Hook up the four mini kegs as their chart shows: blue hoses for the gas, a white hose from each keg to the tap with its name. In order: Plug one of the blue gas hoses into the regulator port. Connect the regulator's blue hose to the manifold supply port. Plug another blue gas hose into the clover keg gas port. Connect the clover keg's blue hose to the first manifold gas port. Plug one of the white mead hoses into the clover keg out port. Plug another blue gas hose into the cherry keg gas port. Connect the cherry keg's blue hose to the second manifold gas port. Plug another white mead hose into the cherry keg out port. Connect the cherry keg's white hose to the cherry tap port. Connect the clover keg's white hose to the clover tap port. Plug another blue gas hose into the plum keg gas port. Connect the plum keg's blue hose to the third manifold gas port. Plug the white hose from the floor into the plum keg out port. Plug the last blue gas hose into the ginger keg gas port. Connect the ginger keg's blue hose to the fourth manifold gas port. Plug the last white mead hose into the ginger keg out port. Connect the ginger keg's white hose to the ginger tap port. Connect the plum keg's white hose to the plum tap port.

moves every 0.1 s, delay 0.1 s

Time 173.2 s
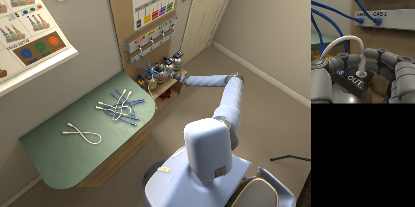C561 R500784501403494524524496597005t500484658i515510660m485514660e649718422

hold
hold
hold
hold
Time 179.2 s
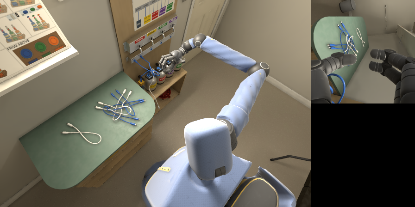C561 R516713442431525432461408506027t500475659i515524660m485524660e660690421

R476494492486489503500
R477498483502490509500
R479503474518491515500
R480507468529491519500
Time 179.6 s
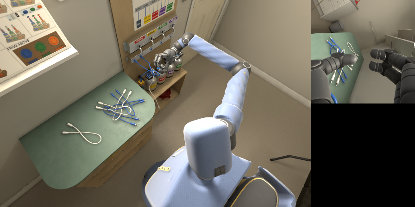C561 R508711439440512421463408514027t500475659i515524660m485524660e649695428

R480509466535491521500
R481509466535490521500
R481510467535487521500
R480510467535485520500
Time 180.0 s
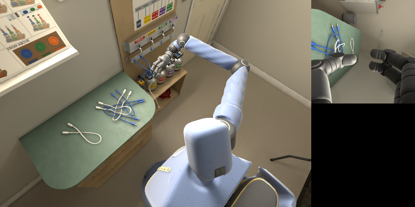C561 R500716424445532423497407463027t500475659i515524660m485524660e646692430

R480510466534484519500
R481509466534482519500
R481509466533479518500e482493509
R480509466532478517500
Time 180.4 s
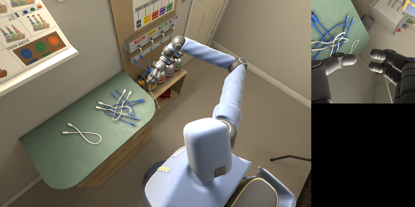C561 R492722411451552430536439429027t500475659i515524660m485524660e639690434

R480509466531476516500
R481510465530474515500
R481510465529472514500
R480510465529471513500
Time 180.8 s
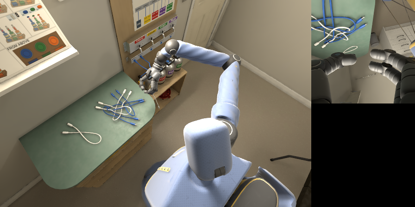C561 R485727397459569441571484432027t500475659i515524660m485524660e626688439

R480510466528470511500
R480510465526468510500e450490515
R480509465525467509500
R480510465524466507500
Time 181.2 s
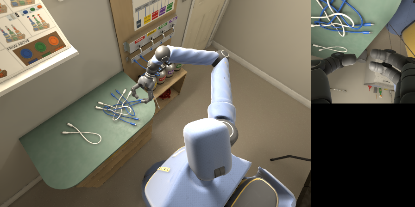C561 R477733383469583454594519470027t500475659i515524660m485524660e604685445

R480510465523465505500
R480510465522464504500
R480510465521463503500e427473503
R480511465520462501500e427457499
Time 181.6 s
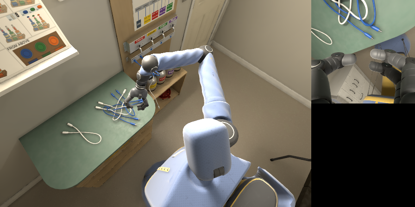C561 R469738369480593469592529527027t500475659i515524660m485524660e573678447

R480510466518462499500e426450493
R481511466516463498500e426454486
R482510468514465497500e429450480
R484513470513467496500e433444474
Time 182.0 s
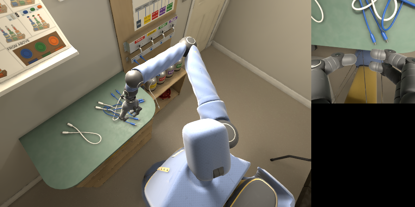C561 R462743356493599486563515576027t500475659i515524660m485524660e541657440

R486517475510472496500e443445471
R489522480508478497500e454455472
R494523487505486498500e470468479
R498520494502493500500e485479486
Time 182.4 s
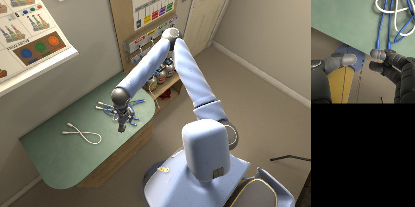C561 R457750347500600498533502594027t500475659i515524660m485524660e523641430

R500512498e497487494
R500505499
hold
hold
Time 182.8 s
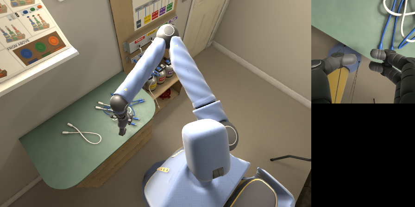C561 R457757346501600500527500596027t500475659i515524660m485524660e518634426

hold
B500496500
B500485500
B500471500
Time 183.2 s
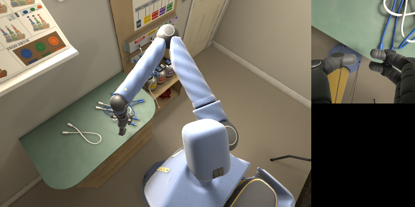C561 R457757347501600500527500596027t500475659i515524660m485524660e521634428

R503499501500500500500 B501463500
B501462500
B501468500
B500481500
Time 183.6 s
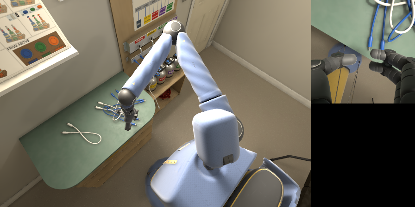C561 R467757356500600500527500596027t500475659i515524660m485524660e529634436

hold
hold
hold
hold
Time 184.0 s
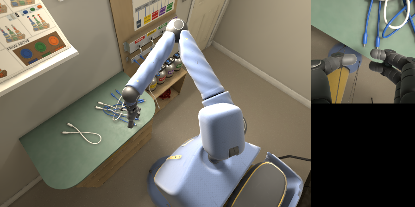C561 R469757358501600500527500596027t500475659i515524660m485524660e531634439

hold
hold
hold
R499501498
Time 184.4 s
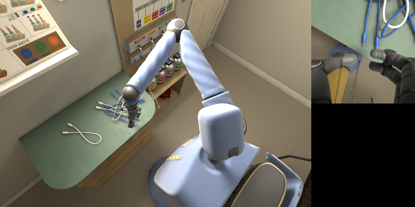C561 R470757360501600500527500596027t500475659i515524660m485524660e532634439

R496509500e498497498
R493519503500501500500e493495495
R488530504e487508496
R485539505500502501500e486524501
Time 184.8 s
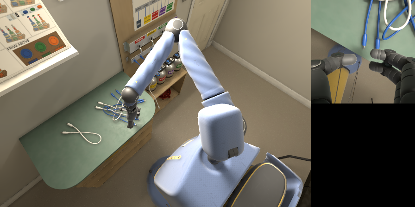C561 R468762360501600500528500596027t500475659i515524660m485524660e528634437

R486542505t500502499i500498500m500498499e486532502
R489536504t500500499i500500501m500499500e489529502
R494528501501501501500t500503499i500498499m500497499e492526503
R497520498501502501500t500501500i500499500m500499500e494520502
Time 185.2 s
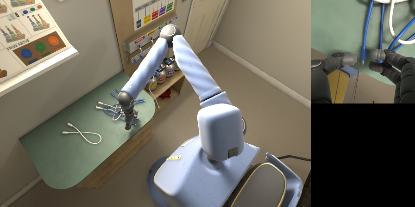C561 R462779362501600500529500596025t500475658i515523660m485523660e522645437

R498512493500505501500t500502499i500498499m500498499
R497507489500508500500t500499501i500501501m500500501
R495504486500510500500t500502499i500498499m500498499
R495503485501511500500t500505498i500496498m500495498
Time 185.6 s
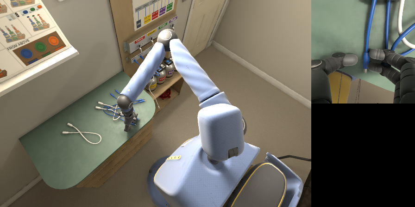C561 R461784360500600500537500593022t500477658i515522660m485522660e518649436

R495502487501509500500t500500501i500500501m500500501
R496501491500507501500m500502501
R498500495
Ri500501500
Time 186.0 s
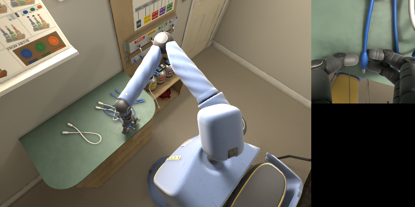C561 R460785355500600500548500588020t500478658i515521660m485520660e515651434

R500499498
hold
hold
hold
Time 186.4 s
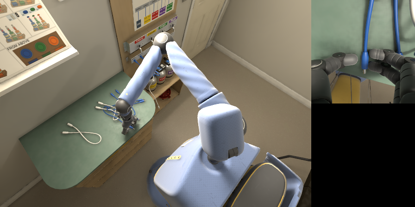C561 R460785355500600500548500588022t500477659i515521660m485522660e515652434

R501499500
hold
R501499500
hold
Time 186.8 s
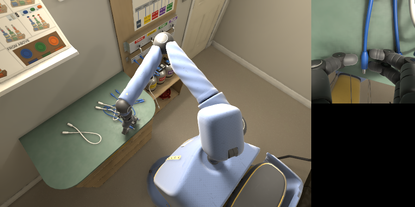C561 R460785355500600500548500588022t500477659i515521660m485522660e516652434

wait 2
R499500499
R498500500
R498501500
R498501500
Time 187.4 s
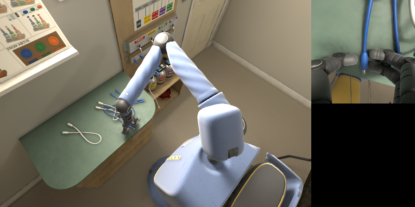C561 R459786356500600500548500588022t500477659i515521660m485522660e516652434

R498501500
R499501499
hold
hold
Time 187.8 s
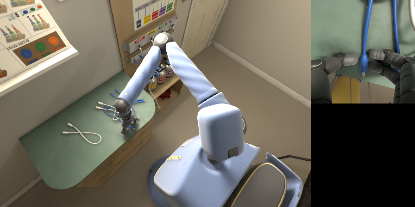C561 R459786356500600500548500588022t500477659i515521660m485522660e515652434

R500500499
hold
Rt500505500i500495500m500495500
hold
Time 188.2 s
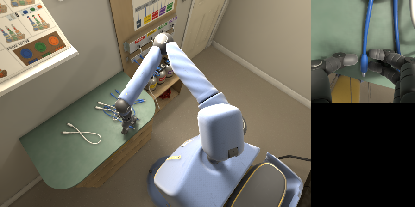C561 R459786356500600500548500588022t500477658i515521660m485522660e515653434

Ri500495500m500495500
Rt500503500i500495500m500495500
Rt500498500i500495500m500501500
Ri500495500m500501500
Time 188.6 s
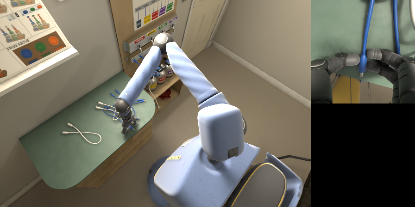C561 R459786356500600500548500588011t500482658i515515660m485517660e515652434

Ri500495500
Ri500495500
Rt500503499i500498499m500498499
Rt500511495i500494496m500492496
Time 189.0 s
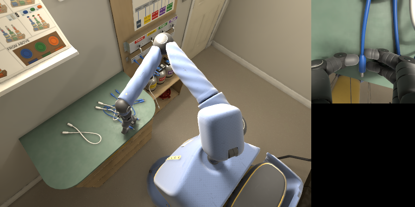C561 R459787356500600500548500588012t500480658i515510660m485517660e515652434

Rt500517491i500489493m500487494
R500500499t500513493i500490494m500489495
Rt500511495i500490495m500490496
hold
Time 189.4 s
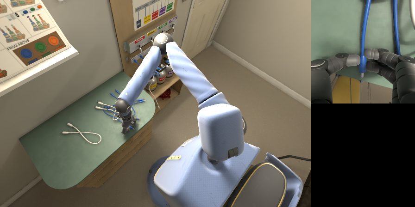C561 R459787356500600500548500588007t500483657i515511659m485516659e515653434

Rt500513493i500489494m500489495
Rt500515492i500487493m500487494
Rt500516491i500486492m500486493
hold
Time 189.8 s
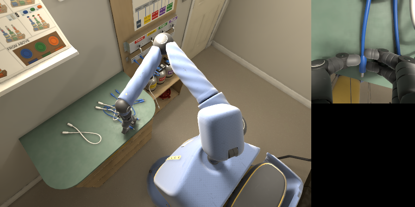C561 R459787356500600500548500588007t500484657i515511659m485516659e515653434

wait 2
R499498499
R497491500
R495481501t500515492i500486493
R493469502500501500500t500511494i500489494m500489495
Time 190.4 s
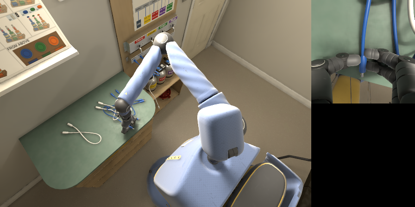C561 R458785356500600500548500588007t500484657i515511660m485516660e515652434

R491461504500502500500i500489494
R489459506499506503500t500512494i500488494
R487461507497511506500t500514493i500487493m500487494
R486466508495518509500t500516491i500485491m500486492e533492516
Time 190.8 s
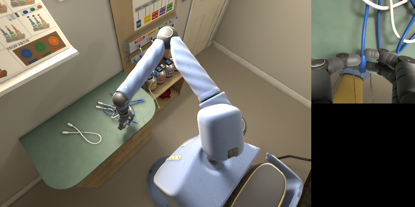C561 R454769359497600499554503584007t500484657i515511661m485516660e520643435

R484470510494524512500t500513493i500487493m500488494e538498519
R482474510492528515500e543505522
R482475511490529516500t500514493i500486492m500487494
R481475511488529516500t500516491i500485491m500485493
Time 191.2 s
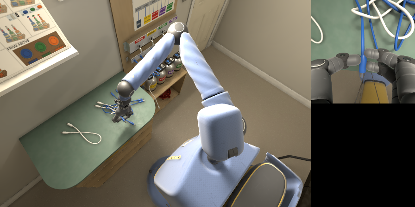C561 R447757363478597493577522560007t500484658i515511661m485516660e534641442

R481476511486528515500t500517490i500484490m500485492
R481476511485528515500m500484492
R481476511483527515500
R481476511481526514500e543528516
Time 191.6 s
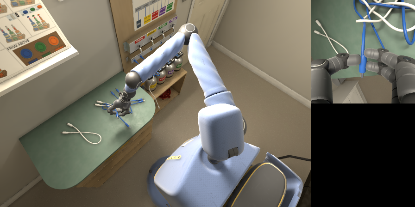C561 R438747367455588487587547518006t500485658i515511661m485516660e551648451

R481477512480525514500e542529514
R480476511478524514500
R481477511477523513500
R481476510475522513500
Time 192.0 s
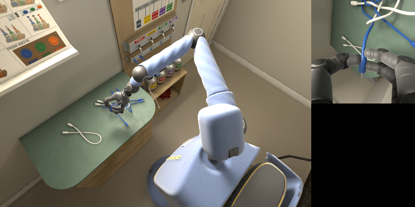C561 R429737372435574481576559472006t500485658i515511661m485515660e566659457

R482476509474520513500
R484475507473519512500e530535505
R486473506473518510500
R488471503472517508500
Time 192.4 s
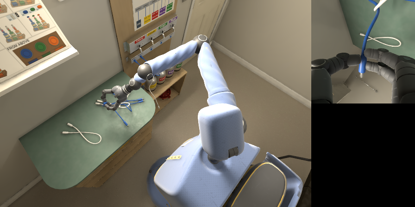C561 R421725377419554478550546427006t500485658i515511661m485515660e579674460

R490470502471516506500
R492468500470515504500
R494466499470513504500e513513500
R494466498470512503500
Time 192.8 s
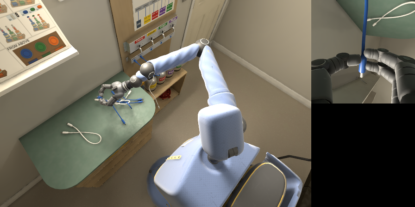C561 R417714378412542477532516407006t500485658i515511661m485515660e583680460

R495466498470511503500
R494466498469511503500
R495467498468510503500
R494467498468509503500e505512499
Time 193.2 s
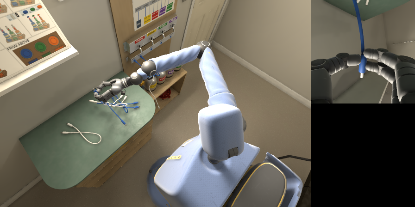C561 R415700378408529476517474405006t500485658i515510660m485515660e585684460

R495467498468508502500
R495465497468506502500
R496466496469505502500
R497465496472505502500
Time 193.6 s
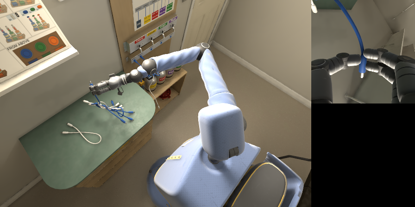C561 R413686377405517474508433426005t500485658i515510660m485515660e585687460

R499463495476504501500e499497500
R500460494481503500500
R501458493485502499500
R502458491487502498500
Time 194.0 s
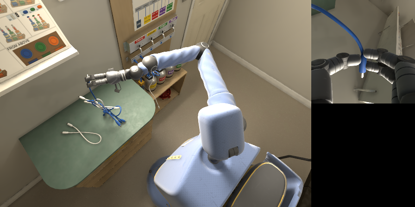C561 R413669376404509475504412453005t500485658i515509660m485515660e583684460

R503458491488501497500
R503458491489501497500e496472501
R503458492489501497500e497470500
R504457492488502497500e496472499
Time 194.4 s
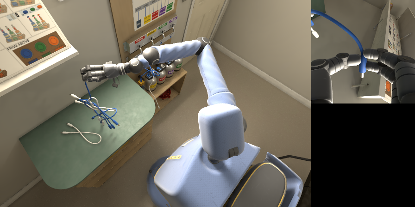C561 R414652372404509475499405468005t500485658i515509660m485515660e580673460

R504457491488502498500e498476499
R504458491488501498500e497476498
R503457491489501497500e497474498
R503460492489501497500e496476497
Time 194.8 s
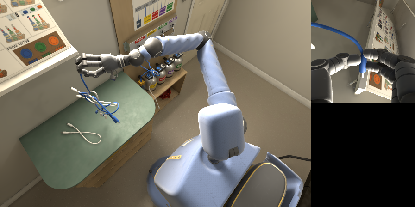C561 R416635370403509475495401484005t500485658i515509660m485515660e577661459

R503462492489501497500e497478497
R502470494491501498500e500484498
R501478494494501499500e498490498
R501487496e500496499
